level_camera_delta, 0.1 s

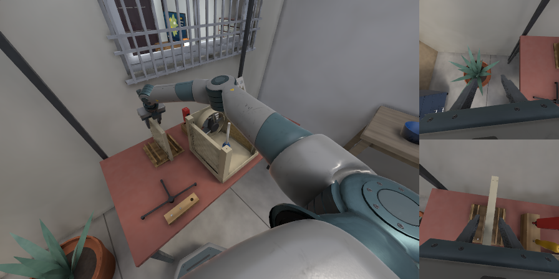R -334 541 651, -27 91 32, 77 0 64, 56. L -618 403 52, -33 91 26, 61 0 80, 69. Base. Camera 776, 0 72 69, 100 0 0

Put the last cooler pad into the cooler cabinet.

R498506502500500500500 L500500500 B500500500
